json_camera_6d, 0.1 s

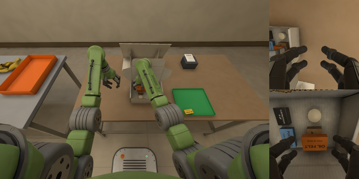R 52 -19 811, 0 46 89, -100 -1 0, 82, tips 19 -49 147, 18 49 147, -18 48 147, -18 -49 147. L -143 -33 709, 17 56 81, -98 10 14, 30, tips 19 23 147, 18 -23 147, -18 -23 146, -18 23 146. Base. Head 0 55. Camera 734, 0 -57 -82
{"right": {"position": [0.052, -0.019, 0.811], "rotation": [-0.008, 0.887, -0.462, -1.000, -0.006, 0.005], "gripper": 0.082, "thumb": [0.019, -0.049, 0.147], "index": [0.018, 0.049, 0.147], "middle": [-0.018, 0.048, 0.147], "ring": [-0.018, -0.049, 0.147]}, "left": {"position": [-0.143, -0.033, 0.709], "rotation": [0.002, 0.823, -0.568, -0.985, 0.100, 0.142], "gripper": 0.030, "thumb": [0.019, 0.023, 0.147], "index": [0.018, -0.023, 0.147], "middle": [-0.018, -0.023, 0.146], "ring": [-0.018, 0.023, 0.146]}, "base": [0.000, 0.000, 0.000], "head": [0.000, 0.961]}

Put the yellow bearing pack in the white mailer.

{"right": {"position": [0.068, -0.036, 0.774], "rotation": [0.001, 0.886, -0.463, -1.000, 0.001, 0.000], "gripper": 0.073, "thumb": [0.019, -0.044, 0.147], "index": [0.018, 0.045, 0.147], "middle": [-0.018, 0.044, 0.147], "ring": [-0.018, -0.044, 0.147]}, "left": {"position": [-0.143, -0.032, 0.709], "rotation": [0.002, 0.823, -0.567, -0.985, 0.100, 0.141], "gripper": 0.030, "thumb": [0.019, 0.023, 0.147], "index": [0.018, -0.023, 0.146], "middle": [-0.018, -0.024, 0.146], "ring": [-0.018, 0.024, 0.146]}, "base": [0.000, 0.000, 0.000], "head": [0.001, 0.961]}
